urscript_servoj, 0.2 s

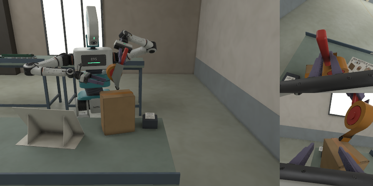R joints 82 54 -96 137 35 -13 45, 366 56 1096, 26 94 -24, 96 -27 0, 88. L joints 125 55 -84 117 84 -79 79, 516 181 1280, 76 -18 -63, 5 -94 34, 22. Torso joints 395. Base. Camera 2008 -59 1592, -91 23 -34, 24 97 1
servoj([1.4279, 0.9433, -1.6693, 2.3882, 0.6039, -0.2219, 0.7778]) # right
rq_move(79) # right
servoj([2.1789, 0.9596, -1.4729, 2.0474, 1.4642, -1.3717, 1.3712]) # left
rq_move(212) # left
set_torso([0.395])
set_base([0.000, 0.000, 0.0000])

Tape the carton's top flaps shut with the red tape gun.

servoj([1.4258, 0.9440, -1.6693, 2.3885, 0.6020, -0.2213, 0.7774]) # right
servoj([2.2232, 0.7431, -1.4919, 2.0102, 1.4101, -1.4449, 1.5038]) # left
rq_move(255) # left
